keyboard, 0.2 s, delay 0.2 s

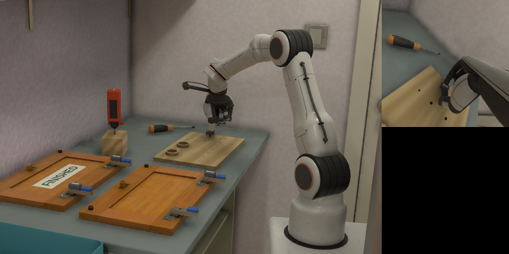R 94 569 1983, 0 100 -2, 10 2 100, 4, tips 24 48 154, 26 82 157, 9 63 90, -14 59 80, -31 59 72. Camera 1391, 1 26 96, 100 -3 0

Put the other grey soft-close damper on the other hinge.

> a1 r19 s4 x4
